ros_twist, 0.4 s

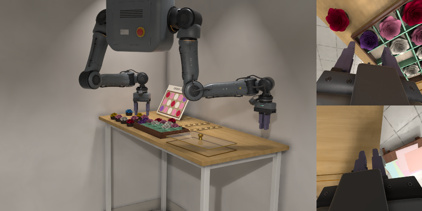R 201 -590 886, 0 0 -100, -28 -96 0, 16. L 223 144 870, 0 0 -100, 30 -95 0, 60. Base. Camera -1684 -1130 1299, 84 51 -16, 52 -85 1

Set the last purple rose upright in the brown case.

right_twist: {linear: {x: 0.000, y: 0.000, z: 0.000}, angular: {x: 0.00, y: 0.00, z: 0.00}}
right_gripper: {position: 0.016}
left_twist: {linear: {x: 0.000, y: 0.000, z: 0.001}, angular: {x: 0.00, y: 0.00, z: 0.00}}
left_gripper: {position: 0.060}
cmd_vel: {linear: {x: -0.017, y: -0.031}, angular: {z: 0.000}}
